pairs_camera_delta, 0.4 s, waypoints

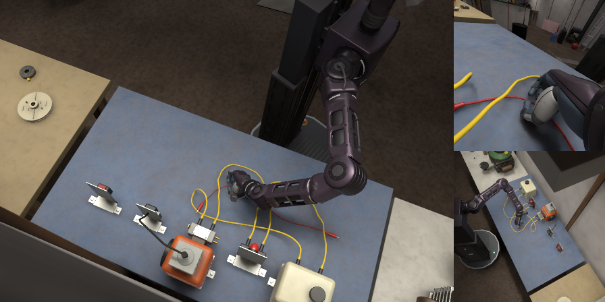R 4 121 1261, -49 40 77, -9 -91 42, 4, tips 15 27 90, 15 51 91, 5 36 62, -8 34 55, -18 33 50. Base. Camera 1197, 2 -42 -91

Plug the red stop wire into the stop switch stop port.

position x=+0 y=+1 z=+4 rotation rx=-0.1 ry=+0.1 rz=-0.1 grip=-4 thumb thumb_x=+0 thumb_y=+4 thumb_z=+0 index index_x=+0 index_y=-3 index_z=+0 middle middle_x=-1 middle_y=+0 middle_z=+1 ring ring_x=+0 ring_y=+0 ring_z=+1 little little_x=+0 little_y=+0 little_z=+1 | base forward=+0 left=+0 turn_left=+0.0
